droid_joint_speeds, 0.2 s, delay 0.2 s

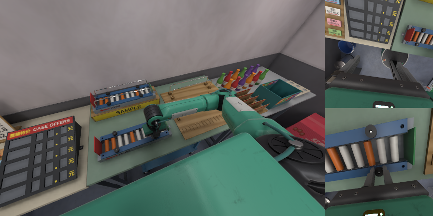R joints 60 35 -84 126 -118 95 89, 401 -93 894, 2 0 -100, -1 -100 0, 23. L joints 19 104 -1 132 112 -94 41, 353 414 1172, 0 0 -100, 0 -100 0, 110. Torso joints 690. Base. Head -22 50. Camera 128 -25 1476, 59 -24 -77, -37 -93 0

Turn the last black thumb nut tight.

[-0.09, -0.02, 0.10, -0.01, -0.04, 0.07, 0.58, 0.88, -0.01, 0.00, 0.00, 0.00, 0.00, 0.00, 0.00, 0.00, 0.000, 0.000, 0.000, 0.00, 0.00, 0.00]
